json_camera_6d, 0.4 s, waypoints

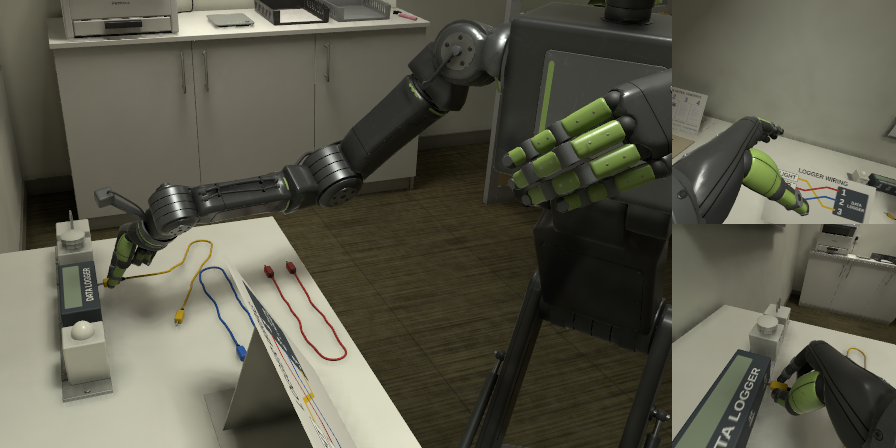R -388 91 1288, -48 84 27, -28 -43 86, 3, tips 16 33 125, 16 56 126, 6 45 63, -10 43 56, -22 42 51. L 182 -58 630, -67 39 63, 62 -18 76, 96, tips 15 12 123, 21 -106 124, 4 -106 125, -13 -107 122, -28 -104 102. Base. Camera 719, 2 -89 -45
{"right": {"position": [-0.388, 0.091, 1.288], "rotation": [-0.834, -0.337, -0.438, -0.276, -0.432, 0.858], "gripper": 0.003, "thumb": [0.016, 0.033, 0.125], "index": [0.016, 0.056, 0.126], "middle": [0.006, 0.045, 0.063], "ring": [-0.010, 0.043, 0.056], "little": [-0.022, 0.042, 0.051]}, "left": {"position": [0.182, -0.058, 0.630], "rotation": [-0.415, -0.902, 0.118, 0.618, -0.184, 0.764], "gripper": 0.096, "thumb": [0.015, 0.012, 0.123], "index": [0.021, -0.106, 0.124], "middle": [0.004, -0.106, 0.125], "ring": [-0.013, -0.107, 0.122], "little": [-0.028, -0.104, 0.102]}, "base": [0.000, 0.000, 0.000]}

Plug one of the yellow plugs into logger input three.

{"right": {"position": [-0.372, 0.095, 1.296], "rotation": [-0.836, -0.331, -0.438, -0.274, -0.440, 0.855], "gripper": 0.011, "thumb": [0.016, 0.028, 0.124], "index": [0.016, 0.061, 0.126], "middle": [0.006, 0.045, 0.063], "ring": [-0.011, 0.042, 0.056], "little": [-0.021, 0.041, 0.052]}, "left": {"position": [0.181, -0.058, 0.630], "rotation": [-0.414, -0.903, 0.118, 0.618, -0.183, 0.764], "gripper": 0.096, "thumb": [0.015, 0.012, 0.123], "index": [0.021, -0.106, 0.124], "middle": [0.004, -0.106, 0.125], "ring": [-0.013, -0.107, 0.122], "little": [-0.028, -0.104, 0.102]}, "base": [0.000, 0.000, 0.001]}
